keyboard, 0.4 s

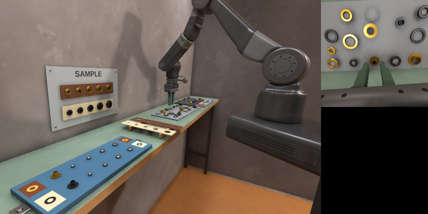R 74 197 1017, 0 100 -1, -46 0 -89, 24. Base. Camera 244, 1 22 98, 100 -5 0

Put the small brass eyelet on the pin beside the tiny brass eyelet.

> f3 w1
